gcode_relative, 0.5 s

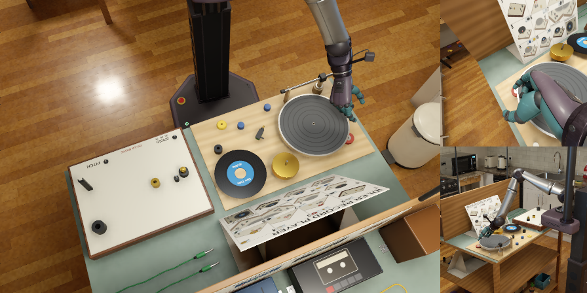R 562 363 116, 34 60 -73, 73 -65 -19, 37, tips 15 11 124, 15 82 126, 6 43 74, -10 40 66, -21 39 59. Base. Camera 1054 -232 1161, -41 10 -91, 24 97 0

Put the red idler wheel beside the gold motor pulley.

G91 G1 X-0.4 Y-0.4 Z0.2
M100 (base) 11.4 75.5 -2.4
